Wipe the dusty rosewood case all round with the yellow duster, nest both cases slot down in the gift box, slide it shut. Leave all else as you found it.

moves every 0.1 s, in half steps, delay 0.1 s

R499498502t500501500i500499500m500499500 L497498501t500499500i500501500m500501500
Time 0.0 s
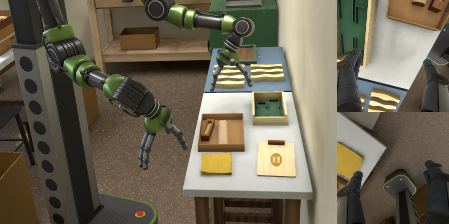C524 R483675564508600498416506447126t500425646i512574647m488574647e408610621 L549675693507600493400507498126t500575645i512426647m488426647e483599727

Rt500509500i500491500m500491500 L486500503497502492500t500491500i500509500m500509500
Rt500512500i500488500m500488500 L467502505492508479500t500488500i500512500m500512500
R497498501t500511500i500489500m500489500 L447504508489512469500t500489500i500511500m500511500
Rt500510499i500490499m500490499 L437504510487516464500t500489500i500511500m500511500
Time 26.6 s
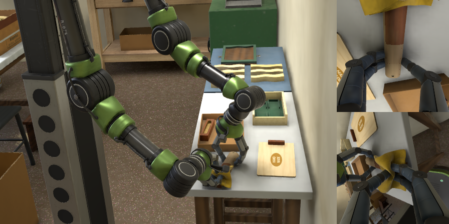C524 R524694557534571561469570435000t500488645i512503646m488502645e441614551 L535699591501600499412502547029t500524644i512477646m488479646e494606636

R550520526m500481489
R548518566
R543512592
R543508603
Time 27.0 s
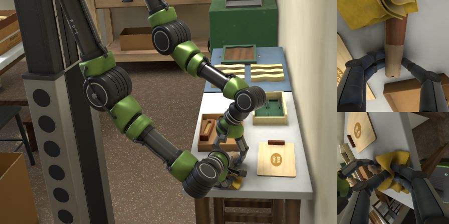C524 R532696564529572563465569437000t500488645i512503645m488503645e451612549 L536699591501600500412501547029t500524644i512478646m488479646e494606637

R543504601
R526500561
R491500496
R481502474
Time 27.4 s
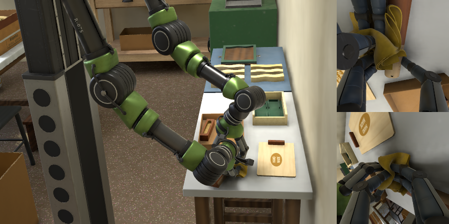C524 R537696575529572563465569437000t500488645i512503645m488503645e453612551 L535699591501600499412501548029t500524644i512478646m488478646e493606636

R500502511
hold
R498500506
R471502457
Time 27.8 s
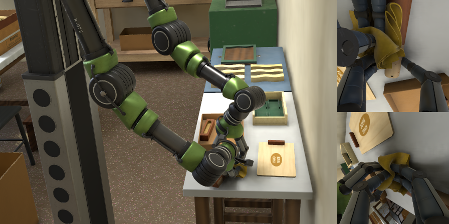C524 R536696574530572563465569437000t500488645i512503645m488503645e453612551 L535699591501600499412501548029t500524644i512478646m488478646e493606637

R454502426
R448500414
R449500411
R460490411498500499500
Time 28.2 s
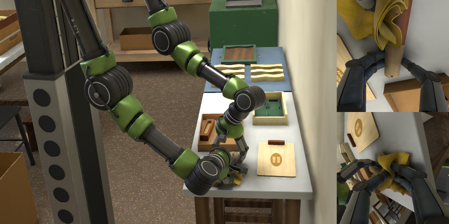C524 R529697561530572563465570437000t500488645i512503645m488503645e450612548 L535699591501600499412501548029t500524644i512478646m488478646e493606637

R481474413494500499500
R482458420488502497500
R460450435481504494500
R432448447475506492500t500527485i500481490m500482491
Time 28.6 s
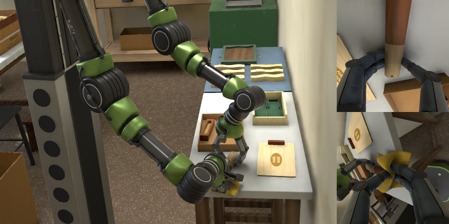C524 R525691547532574559466567434000t500488645i512503645m488503645e445613547 L535699591501600500412501548029t500524644i512478646m488478646e493606637

R413448454472506490500t500529483i500479488m500480489
R424456463476506490500
R452474479485504494500
hold
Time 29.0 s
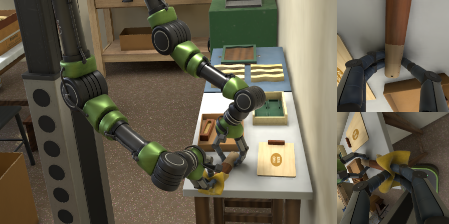C524 R513684540538580547467559427000t500489645i512503646m488503645e430616558 L535699591501600499412501548029t500524644i512478646m488478646e494606636

hold
Rt500524487i500483491m500484492
Rt500519491i500488494m500488494
Rt500514494i500491496m500492496
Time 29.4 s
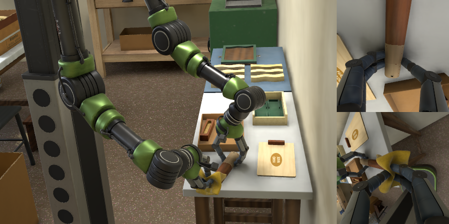C524 R512684540539580546467559426000t500488645i512503646m488504645e430616558 L535699591501600499412501548029t500524644i512478646m488478646e494606636

hold
hold
R499498502
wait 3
L497502503t500474490i500522493m500521493
L497500503t500488496i500510497m500510497
L495498502500498500500t500501500i500500501m500500501
L490496493500496500500t500502500i500498500m500498500
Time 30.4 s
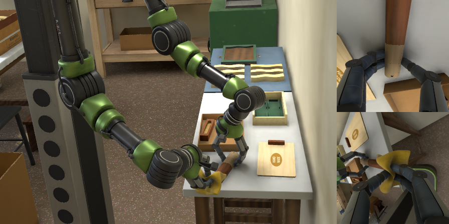C524 R512684540539580546467559426000t500488645i512503646m488504646e430616558 L535699591501600499412501548030t500525644i512478646m488478646e493606637

L476496466500496500500t500502500i500497500m500497500
L461496433t500503500i500496500m500496500
L455498417i500497500
L457502423i500496500m500496500
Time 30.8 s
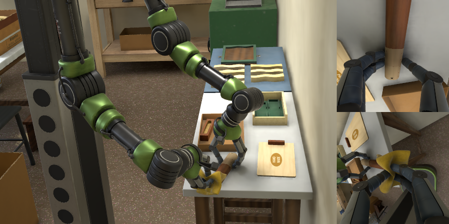C524 R512684540539580546467559426000t500488645i512503646m488504646e430616558 L531699582501600500411501546037t500529644i512474646m488474646e493604632

L469502450t500501501m500496500
Lt500502501i500497500
hold
hold
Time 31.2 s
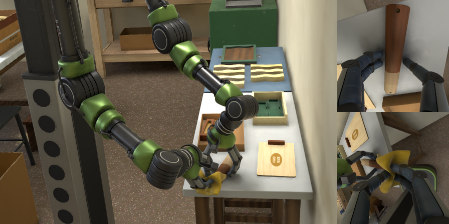C524 R512684540539580546467559426000t500488645i512503646m488504646e430616558 L527699576501600500411501546041t500530645i512471646m488471646e494602627

Lm500499500
hold
Lt500497500i500504500m500505500
Lm500505500
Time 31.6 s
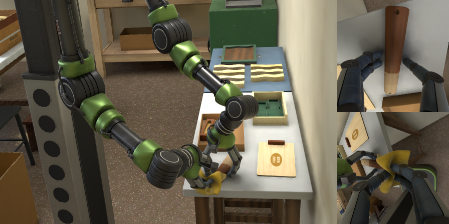C524 R512684540539580546467559426000t500488645i512503646m488504646e430616558 L527699576501600500411501546042t500530645i512471646m488471646e494602627

Lt500496500i500504500
Li500504500m500504500
Lt500496500i500504500m500504500
Li500504500m500504500
Lt500501500i500504500m500505500
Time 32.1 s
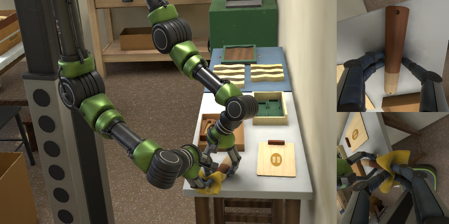C524 R512684540539580546467559426000t500488645i512503646m488504646e430616558 L527699576501600500411501546033t500527645i512477647m488477647e494602627

Lt500495499i500504499m500504499
Lt500483494i500512496m500512496
Lt500472488i500520492m500520492
L499496502t500471487i500521492m500522492
L497488501t500472488i500522492m500523492
L499484502500524500500m500523491
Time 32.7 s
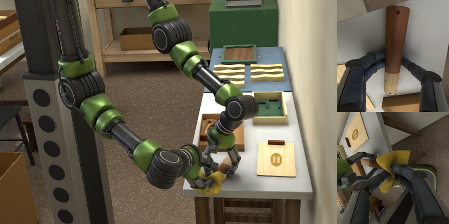C524 R512684540539580546467559426000t500488645i512503646m488504646e430616558 L527699576501600500411501546029t500524644i512478646m488478646e494602627

L499488502500566500500
L499494502500608500500
L497496501501630498500
L497496503503638499500
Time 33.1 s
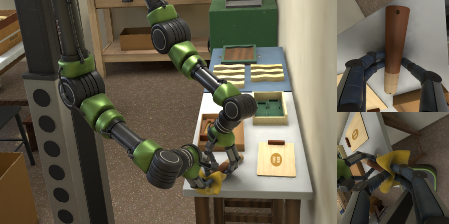C524 R512684540539580546467559426000t500488645i512503646m488504646e430616558 L527698576501600499436502577029t500524644i512478646m488478646e492601625

L497496503503638497500
L497498503503638497500
L497498503503638497500
L498498504503638499500
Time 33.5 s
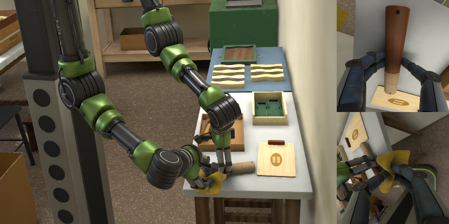C524 R512684540539580546467559426000t500488645i512503646m488504646e430616558 L527697576501600499511501599029t500524644i512478646m488478646e484605628

L498498504501640498500
L498500504501640498500
L498500504501640498500
L500494504502622496500
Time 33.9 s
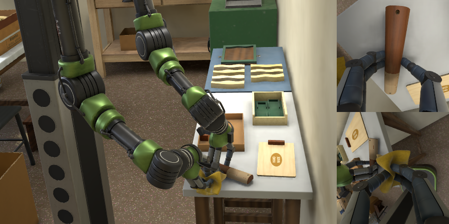C524 R512684540539580546467559426000t500488645i512503646m488504646e430616558 L527697576500600500580500560029t500524644i512478646m488478646e476611639

L502486510499594497500
L505480513498568499500
L508482517498554499500
L508486517500548500500
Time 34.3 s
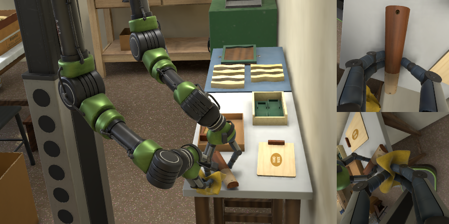C524 R512684540539580546467559426000t500488645i512503646m488504646e430616558 L527695577500600500600500510029t500524644i512478646m488478646e471614649

L508492517500546500500
L506496516499546502500
L505504518499546502500
L508510517499548502500
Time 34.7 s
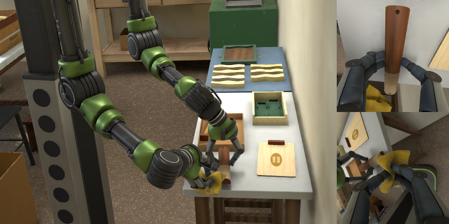C524 R512684540539580546467559426000t500488645i512503646m488504646e430616558 L529694580500600500598500482029t500524644i512478646m488478646e469615655

L505518518500548500500
L507522514500542500500t500473489i500523491
L504526511500530500500
L501524507499518502500
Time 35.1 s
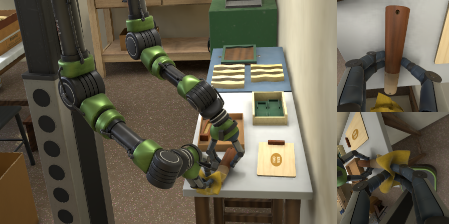C524 R512684540539580546467559426000t500488645i512503646m488504646e430616558 L530697582499600501590501457029t500524644i512478646m488478646e468615657

hold
L498506504
hold
hold
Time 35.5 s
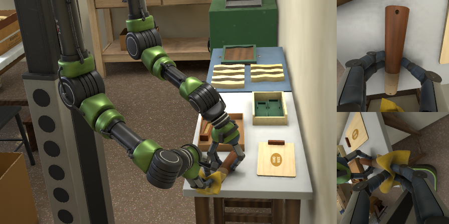C524 R512684540539580546467559426000t500488645i512503646m488504646e430616558 L530699582498600500588502452029t500524644i512478646m488478646e469615657

R517506536506496496500
R533514571513492490500
R541522596516490487500
R533528599516490487500t500516493i500490495m500490495
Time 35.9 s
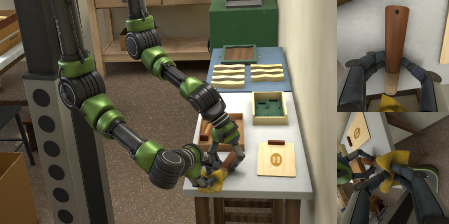C524 R516685547539577551470563428000t500488645i512503646m488504646e431616558 L530699582498600501588502452029t500524644i512478646m488478646e469615657

R510538587510494487500t500519491i500487494m500488494
R484546574505498489500t500522489i500485492m500485493
R464550554501504492500t500524487i500483491m500483492
R460548542500510496500t500519491i500487493m500487494
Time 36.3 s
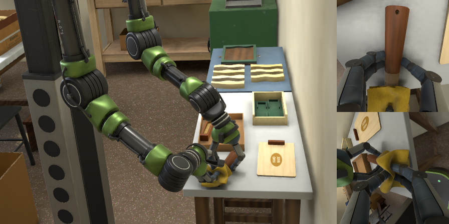C524 R517692561542571556477568431000t500489645i512503646m488504645e430616559 L530699582498600500588502452029t500524644i512478646m488478646e469615657

R480534546501510498500t500514494i500491496m500491496
R505520559t500516493i500490495m500490495
R525514574t500519491i500489495m500488494
R534510569t500522489i500487494m500485493
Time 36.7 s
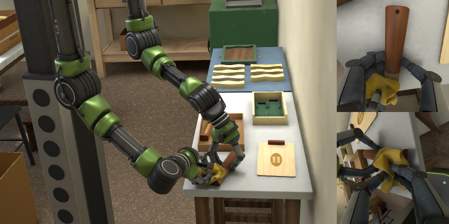C524 R514696569546570554475569432000t500488645i512502645m488504646e426616561 L530699582499600501588501452029t500524644i512478646m488479646e469615657

R513502516t500525487i500484492m500483491
R487500468t500527485i500482490m500481490
R496498485t500529483i500480489m500479489
R518500525 L497506503501500498500
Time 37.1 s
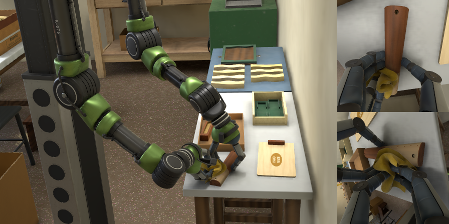C524 R515697571546570554474569432000t500488645i512502645m488503645e426616561 L531699582499600500588501452029t500524644i512478646m488479646e469615657

R510498513
R490500474
R496498483
R517500522
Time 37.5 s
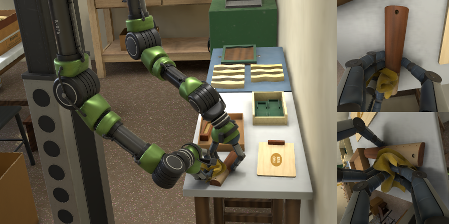C524 R515697571546570554474569432000t500488645i512502645m488503646e427616561 L531699582499600500588501453029t500524644i512478646m488479646e469615657

R515498522
R496498485
R475498446
R468498432
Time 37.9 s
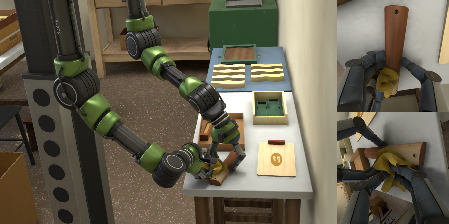C524 R516697572546570554474569432000t500488645i512502645m488503646e426616561 L531699582499600501588501453029t500524644i512478646m488479646e469615657

R478494449500498500500
R491490475498496499500
R501490494
Rt500527485i500482490m500482490
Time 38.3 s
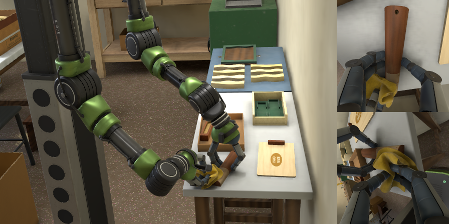C524 R512696565546570555475569432000t500488645i512502645m488503646e427616561 L531699582499600501588501453029t500524644i512478646m488479646e469615657

Rt500522489i500486493m500486493
Rt500516493i500491496m500491496
Rt500515494i500492496m500492496
hold
R512498492500498500500
R533496479500494500500
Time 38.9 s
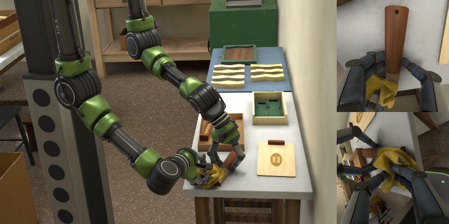C524 R512696565545570555476569432000t500488645i512503646m488504646e427616561 L531699582499600501588501452029t500524644i512478646m488479646e469615657

R549494486499492502500
R553498518499494502500t500518491i500489495m500488494
R549504554t500520490i500487494m500486493
R546506576t500523488i500485493m500484492
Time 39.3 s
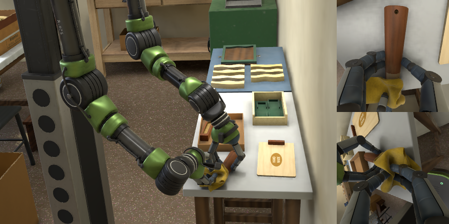C524 R519694564543571556478569431000t500488645i512502645m488504646e433615557 L531699582499600501588501453029t500524644i512478646m488479646e469615657

R526508550t500526486i500483491m500483491
R495508491t500529483i500481489m500481489
R487508475t500530482i500480488m500480488
R507508514
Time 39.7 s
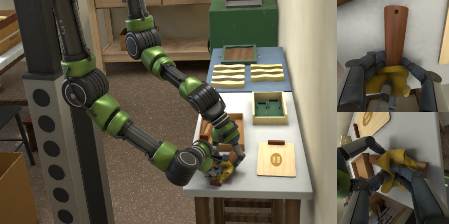C524 R522694570543571556478568430000t500488645i512502645m488503645e433615558 L531699582499600500588501453029t500524644i512478646m488479646e469615657

R514508528
R493508491m500480489
hold
R504508511
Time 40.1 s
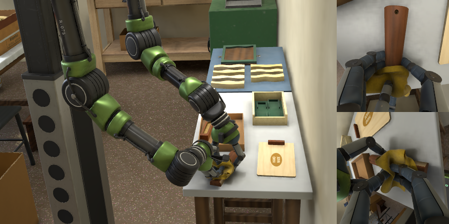C524 R523694570543571556478568430000t500488645i512502645m488503645e433615558 L531699582499600500588501453029t500524644i512478646m488479646e469615657

R515508530
R501508507
R477508462
R463508434
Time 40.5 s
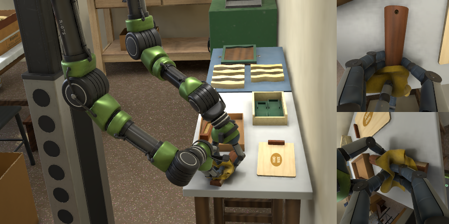C524 R523694571543571556478568430000t500488645i512502645m488503645e433615558 L531699582499600501588501453029t500524644i512478646m488479646e469615657

R475506431502500505500
R508500447506500511500
R534504460510500522500
R549516467515500530500
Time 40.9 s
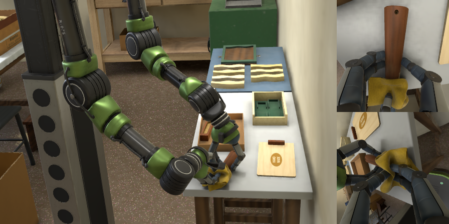C524 R521694560539571558475569433000t500488645i512502645m488502645e438615554 L531699582499600501588501453029t500524644i512478646m488479646e469615657

R551524487513500530500
R549522523509500519500
R544516560m500482489
R538510584
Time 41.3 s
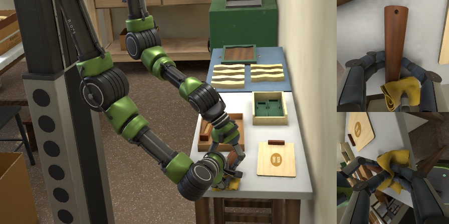C524 R529696560530572563466570437000t500488645i512502645m488502645e451612547 L531699582499600501588501453029t500524644i512478646m488478646e469615657

R520502554
R487500494
R478502475
R501502513
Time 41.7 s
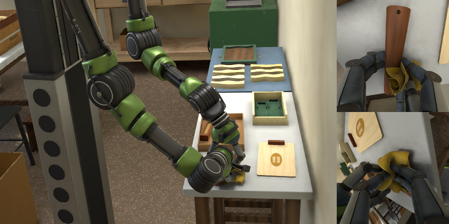C524 R532696565530572563466570437000t500488645i512502645m488503645e451612548 L531699582499600500588501452029t500524644i512478646m488478646e469615657

R509502530
R492500494
R481500479
R499502513
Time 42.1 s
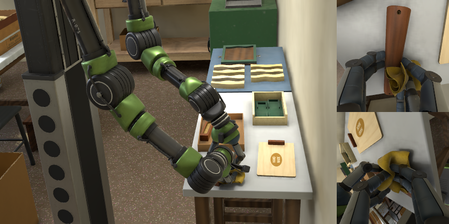C524 R532696565530572563466570437000t500488645i512502645m488503645e451612548 L531699582499600500588501452029t500524644i512478646m488478646e468615657

R510502533
R499500508
R475502463
R458502432
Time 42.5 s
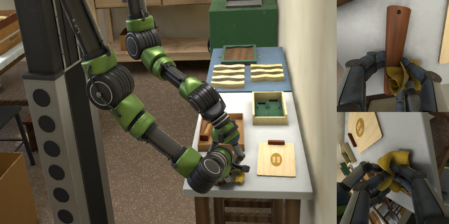C524 R532696566530572563466570437000t500488645i512502645m488503645e451612549 L531699582499600500588501452029t500524644i512478646m488478646e468615657

R463492419497500501500
R480474415496502500500
R481458422488502497500
R459450434481504494500t500527485i500482490m500483490
